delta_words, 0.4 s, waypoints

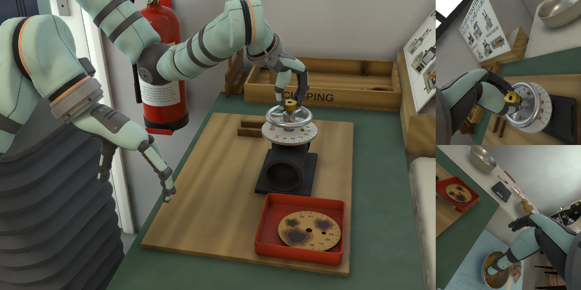R -125 363 525, 0 100 0, 93 0 -38, 81, tips 13 -10 103, 18 89 104, 3 90 105. L 121 421 860, 1 100 1, -81 1 -58, 23, tips 13 -21 105, 17 -57 106, 4 -57 106. Base. Camera 599, -2 51 86, 100 5 0

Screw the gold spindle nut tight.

R away 1 tipaway 0 L left 1 down 1 cw 42 close 16t501488497i500511497m500503498 B500500500
